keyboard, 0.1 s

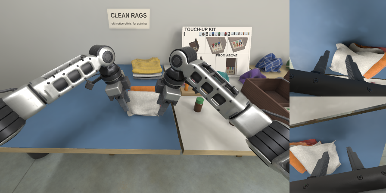R 60 344 421, -24 96 14, -1 15 -99, 45. L -72 345 442, 27 96 10, 0 -10 99, 41. Base. Head 0 35. Camera 472, 0 57 82, 100 0 0

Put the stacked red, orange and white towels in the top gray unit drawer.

R> f1 w1 k1 L> s1 z3
